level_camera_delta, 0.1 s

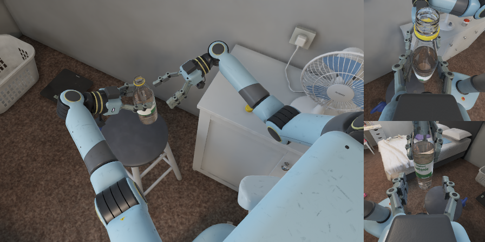R -50 767 565, -80 32 -50, -53 1 85, 80. L -103 738 531, 80 42 43, 47 1 -88, 55. Camera 1799, 2 86 52, 100 -2 0

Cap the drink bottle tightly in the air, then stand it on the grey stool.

R500495499500500500500 L500493499500500500497
